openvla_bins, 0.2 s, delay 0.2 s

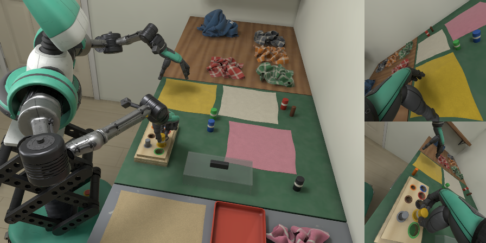R -72 51 1136, -5 79 61, 35 -56 76, 18, tips 16 29 124, 24 62 125, 6 62 125, -10 43 56, -22 42 51. L -38 -196 1420, -5 80 60, -99 6 -16, 96, tips 15 12 123, 21 -106 124, 4 -106 125, -13 -107 122, -28 -104 102. Base. Camera 1643, 5 -79 -60

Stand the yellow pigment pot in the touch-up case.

127 131 130 128 128 128 9 128 128 128 128 128 128 128 128 128 128 128 128 128 128 128 128 128 128 128 128 128 255 128 128 128 128 128 128 128 128 128 128 128 128 128 128 128 128 128 128
